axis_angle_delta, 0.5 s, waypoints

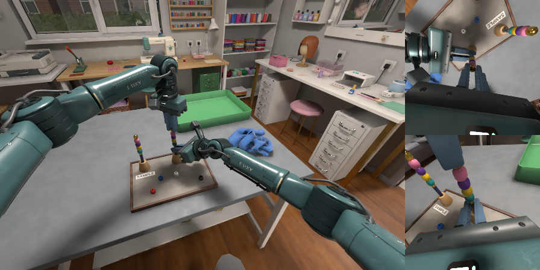R 590 185 80, 38 81 -44, 91 -42 1, 10. L 590 189 180, 0 1 -100, 37 93 1, 13. Base. Camera 115 12 523, 79 11 -61, 14 -99 0

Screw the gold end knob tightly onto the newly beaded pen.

right position: 0.0 -0.1 0.0; gripper: 3.4
left position: 0.0 0.0 0.0; rotation: 0.23 -0.01 -0.97 0.4; gripper: 3.0
